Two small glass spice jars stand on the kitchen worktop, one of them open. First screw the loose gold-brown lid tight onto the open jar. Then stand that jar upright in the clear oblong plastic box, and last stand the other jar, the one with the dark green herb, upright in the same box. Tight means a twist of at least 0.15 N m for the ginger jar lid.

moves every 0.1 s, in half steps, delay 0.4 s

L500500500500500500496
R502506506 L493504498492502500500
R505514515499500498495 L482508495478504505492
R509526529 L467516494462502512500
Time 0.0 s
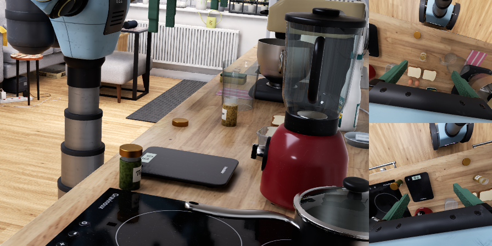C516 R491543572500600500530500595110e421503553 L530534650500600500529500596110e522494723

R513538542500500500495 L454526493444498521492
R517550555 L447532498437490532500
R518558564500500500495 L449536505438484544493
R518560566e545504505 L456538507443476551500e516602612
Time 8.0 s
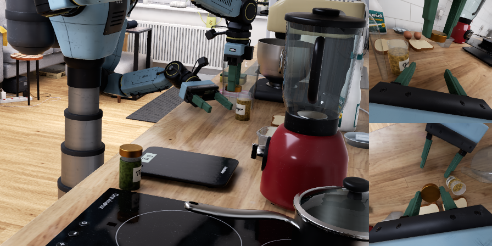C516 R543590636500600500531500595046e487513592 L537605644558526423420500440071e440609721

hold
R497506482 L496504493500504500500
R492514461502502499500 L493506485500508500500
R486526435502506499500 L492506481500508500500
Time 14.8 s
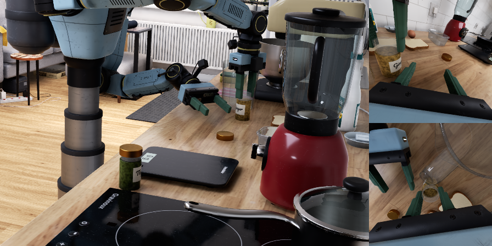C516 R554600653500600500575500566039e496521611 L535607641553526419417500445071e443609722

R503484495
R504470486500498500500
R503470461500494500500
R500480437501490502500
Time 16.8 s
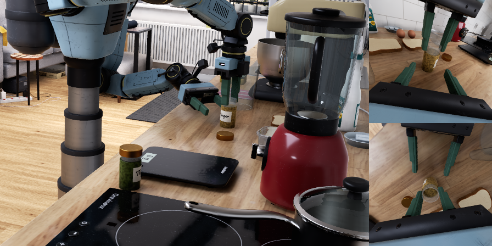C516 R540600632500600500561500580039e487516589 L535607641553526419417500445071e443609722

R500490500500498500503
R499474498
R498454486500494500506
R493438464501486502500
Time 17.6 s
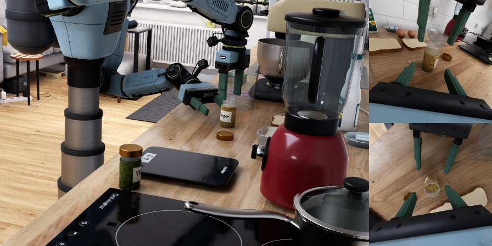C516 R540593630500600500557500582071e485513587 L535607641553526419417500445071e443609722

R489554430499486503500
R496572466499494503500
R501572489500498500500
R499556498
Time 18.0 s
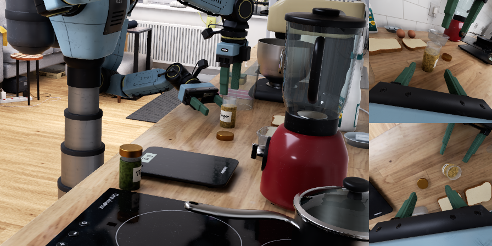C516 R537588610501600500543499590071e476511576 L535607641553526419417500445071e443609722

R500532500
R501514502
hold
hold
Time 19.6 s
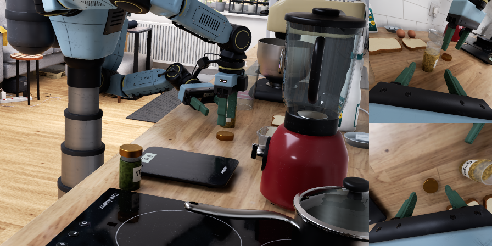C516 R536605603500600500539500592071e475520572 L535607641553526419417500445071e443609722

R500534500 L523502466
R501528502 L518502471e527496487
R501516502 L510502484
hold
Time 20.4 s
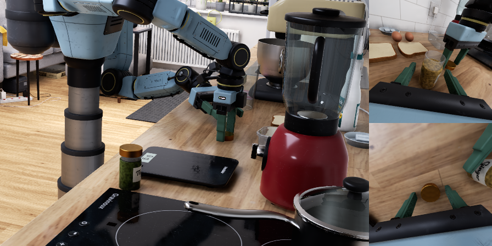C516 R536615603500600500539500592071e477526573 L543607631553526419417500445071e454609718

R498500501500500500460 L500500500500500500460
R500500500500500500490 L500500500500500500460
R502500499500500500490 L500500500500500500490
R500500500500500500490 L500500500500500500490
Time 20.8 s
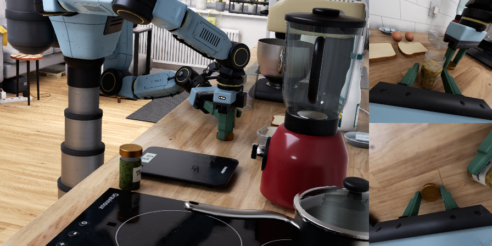C516 R536615603500600500539500592046e477526573 L543607631553526419417500445049e454609718

L500500500500500500490
hold
hold
hold
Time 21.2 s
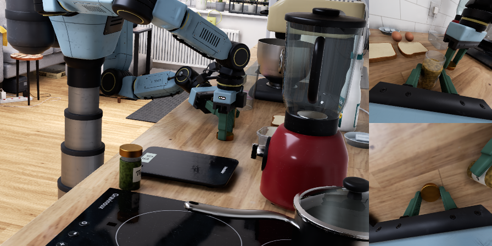C516 R536615603500600500539500592046e477526573 L543607631553526419417500445043e454609718

hold
R500484500
R500466500
R501440502
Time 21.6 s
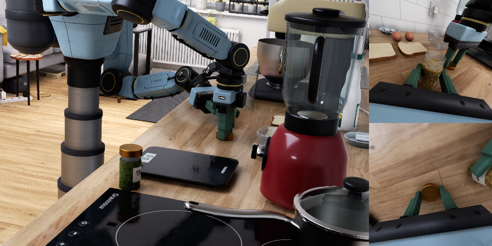C516 R536615603500600500539500592046e477526573 L543607631553526419417500445043e454609718

R500422508e491456499
R501412525e496448508
R506416546e508454520
R512440574e524464539
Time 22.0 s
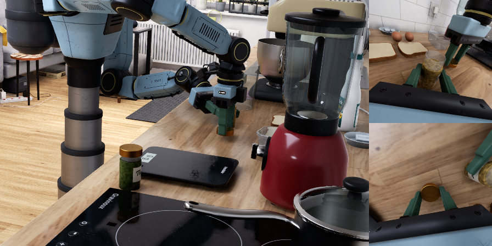C516 R536611603500600500539500592046e476524573 L543607631553526419417500445043e454609718

R515468596e539480553
R515488596
R514496586
R509502562
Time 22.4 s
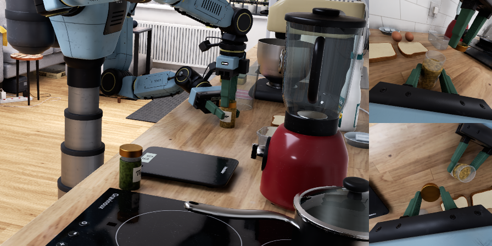C516 R537593611500600500539500592046e475515574 L543607630553526419417500445043e454609718

R507502542
R502500520
R500500506
R500500500
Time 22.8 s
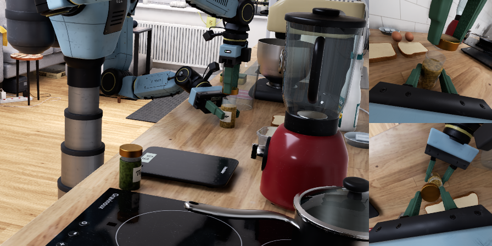C516 R540590630500600500539500592046e483512585 L543607631553526419417500445043e454608718

hold
hold
hold
hold
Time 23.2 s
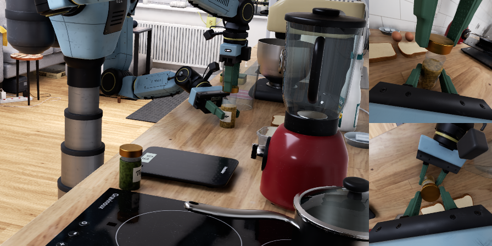C516 R541590634500600500539500592046e486512588 L543607631553526419417500445043e454608718

hold
R500512494
R498524488
R499528490
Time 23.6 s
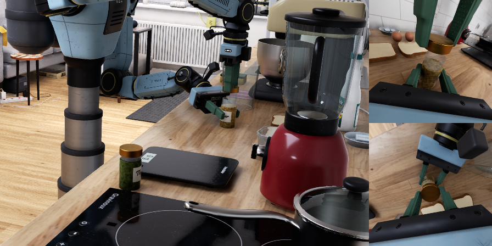C516 R541590633500600500539500592046e486512588 L543607631553526419417500445043e454608718

R499524496
R500522500
R500518500500506500500
R500512500500540500500
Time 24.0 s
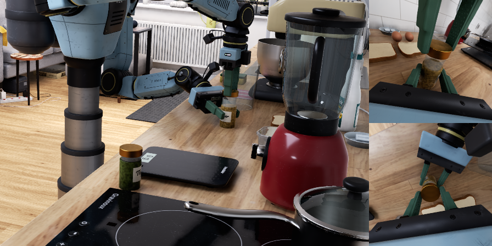C516 R540593632500600500539500592046e486514588 L543607631553526419417500445043e454608718

R500508500500578500500e503488510
R500506500500596500500
R500506500500600500500
R500506500500602500500
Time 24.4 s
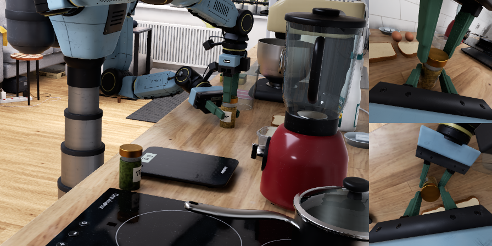C516 R540597632500600500544500590046e486516588 L543607631553526419417500445043e454608718

R500506500500602500500
R500506500500602500500e502484512
R500506500500600500500
R502506499500600500500
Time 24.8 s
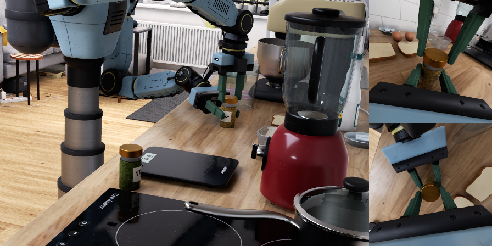C516 R540597632500600500591500542046e486513589 L543607631553526419417500445043e454608718

R502506499500602500500
R502506499500602500500e501500502
R502504499499602498500
R502504499501602497500
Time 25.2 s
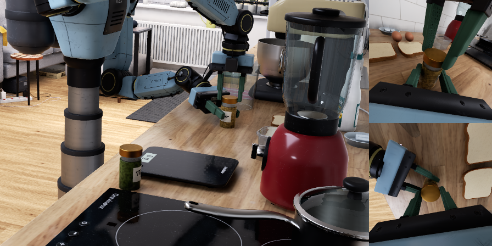C516 R540597632500600500595500470046e487510591 L543607631553526419417500445043e454609718

R502504499502602499500e499502498
R502504499500600500500
R502504499500600500500e501506497
R502504499499602498500e501506496
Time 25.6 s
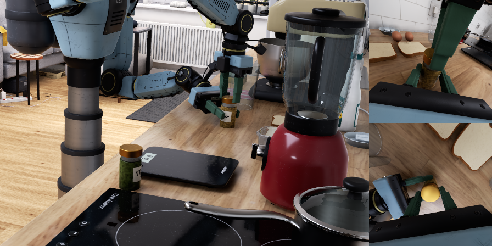C516 R540597632500600500549500413046e487509592 L543607631553526419417500445043e454608718

R502504499499600498500
R502504499502584499500 L500500500500500500500
R502504499502564499500e501508497
R500504500500538500500
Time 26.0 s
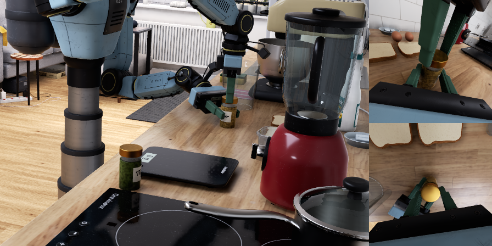C516 R540598632499600500479500402046e487509593 L543606631553526419417500445043e454609718

R500504500500518500500
hold
hold
R500502500500502500516
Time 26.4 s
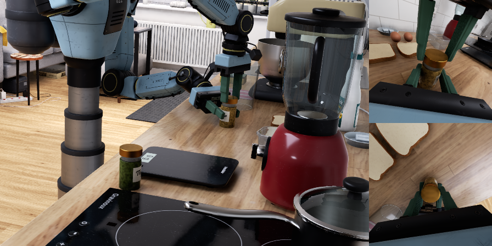C516 R541598632500600500433500426047e487509592 L543606631552525418416500446042e456609719

hold
hold
hold
R500500500500494500500
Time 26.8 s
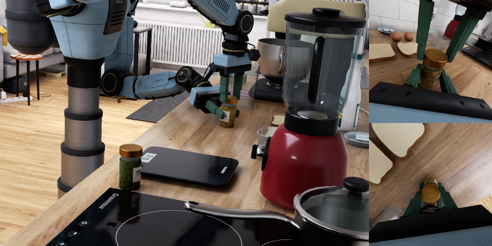C516 R540598632500600500430500428046e487509592 L543606631552525419416500446042e455609719

R500500500500478500500
R500502500500458500500
R500502500499438498500
R501502497499424496500
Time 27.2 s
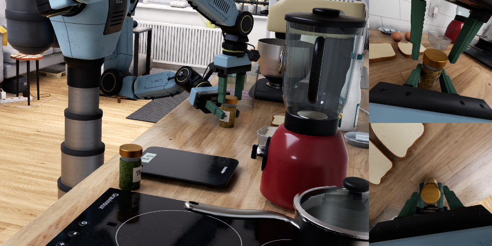C516 R540598632500600500430500428062e487509592 L543606631553525419416500445042e455609718

R501502497499418496500
R501502497498418494500
R502500499500420492500
R502502499503426482500
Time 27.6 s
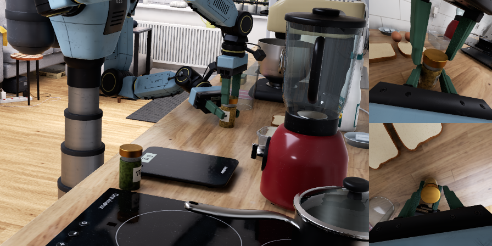C516 R541598632501600500453500412062e487511591 L543606631553526419416500445042e455609718

R503504501508436472500
R503504501511450469500
R501502502511464474500
R501502502509478482460
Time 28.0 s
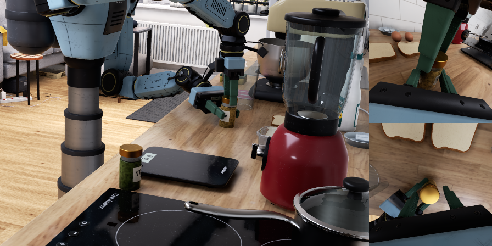C516 R541598632506600501519500402062e485513588 L543606631553525419416500445042e455609718

R502502499505490494460
R502500499502498499460
R503500497500502500460
R503500497500502500490
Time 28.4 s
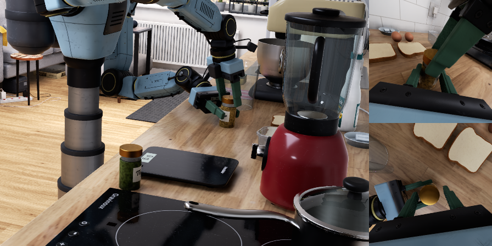C516 R541599632523597512549500413062e479515578 L543606631553526419416500445042e455609718

R501500497500502500490
R501500497499502498490
hold
hold
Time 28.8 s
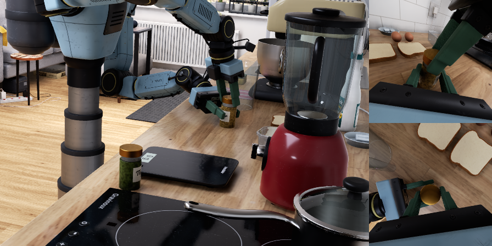C516 R541599632525596516553501415046e478516577 L543606630553526419416500445042e455609718

hold
hold
L498502501500500500530
hold
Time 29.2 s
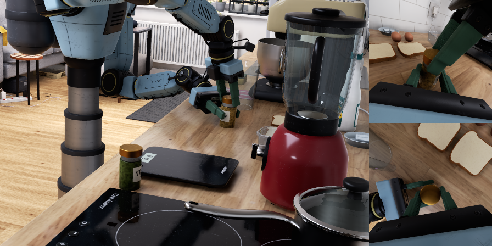C516 R541599632525595516553500415046e478516576 L543606630553525419416500445042e455609718

hold
hold
hold
hold
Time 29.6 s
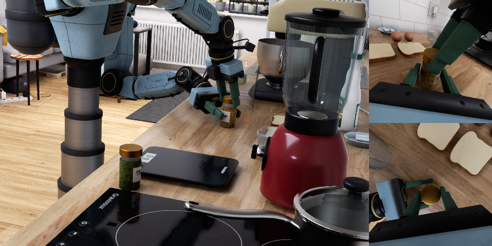C516 R541599632526595516553500415046e478516576 L543607630553526419416500445058e455609718

R500490500501502502500 L496496508
R500474500501504502500 L488492521
R505450494500508500500 L474486539
R508428485500514500500e485458498 L463480555
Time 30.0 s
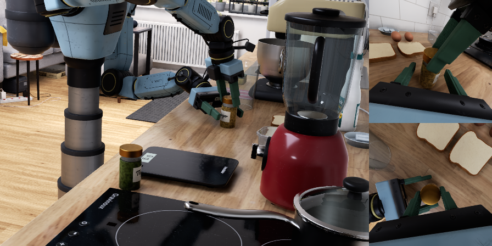C516 R541599632526595516552500415046e478516576 L543607630553526419416500445072e455609718

R516424464500522500500 L459478563
R529432437500530500500 L457478565
R541454414500532500500 L463480557
R549476401500532500500 L473486542
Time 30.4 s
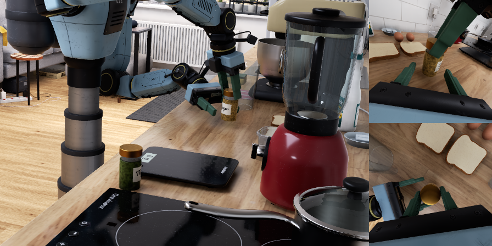C516 R542594631525596515550500413046e477513576 L540605635553526419416500445072e452610721

R552492396500532500500 L485492526
R552498392499532498500
R551500392499532498500 L499498503
R551498394498532501500
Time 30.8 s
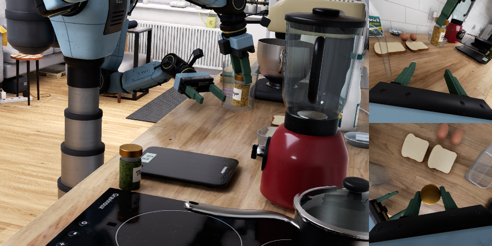C516 R548580616528596509529501404046e472507574 L530600649553525419416500445072e443611731

R547498402498528501500
R544498413499526498500
R535500429499522498500
R523500451499514498500
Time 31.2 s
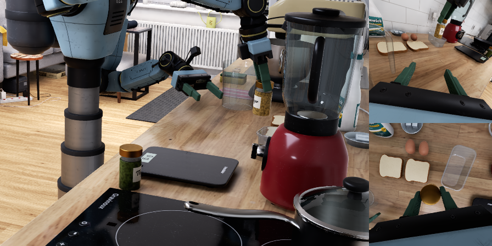C516 R559580593529596502505501400046e472511572 L529599651553526419416500445072e441611734

R515498472499508498500
hold
hold
hold
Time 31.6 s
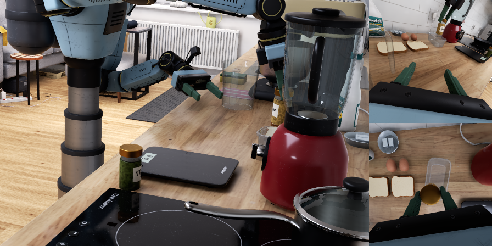C516 R567579575529596497487501401046e477516576 L529599651553526419416500445072e441611734

hold
R500500500
hold
hold
hold
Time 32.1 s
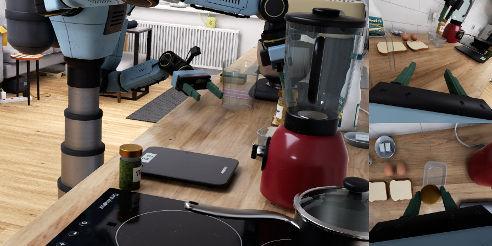C516 R569580573529595496485500401046e478517577 L529599651553526419416500445072e441611734

R492512500
R483530499
R484552496e492510488
R493568498
R499564503
R500550500
R500534500
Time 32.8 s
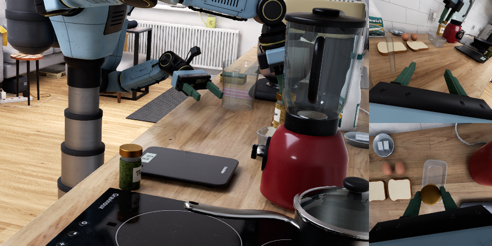C516 R567582573530595496485500401046e477518575 L529599652553525419416500445072e441611734

R500524500 L500500500
R501512502
hold
hold
